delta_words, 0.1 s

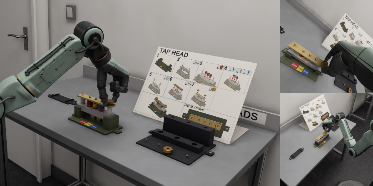R -83 339 1017, 0 100 1, 62 0 78, 14, tips 18 34 149, 21 80 150, 8 54 84, -14 49 75. Camera 453, 2 29 96, 100 -6 0

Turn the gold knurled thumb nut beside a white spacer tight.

R right 0 open 1t492500500i508501500m500500499r500500500
